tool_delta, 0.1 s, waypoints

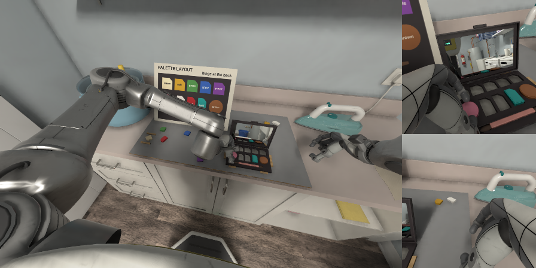R 425 424 308, -39 89 23, 52 1 86, 24, tips 15 23 122, 17 78 124, 7 47 80, -11 44 71. L 145 502 342, 47 88 -10, -21 0 -98, 15, tips 16 -29 123, 18 -72 124, 7 -48 73, -11 -44 65. Base. Head 11 47. Camera 524, 0 73 68, 100 0 0

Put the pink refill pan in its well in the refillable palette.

R500500500500500500497t500502500i500498500m500500499r500500501 L500501500501500500502t500501500i500499500m500500500r500500500 B500499500 E497499
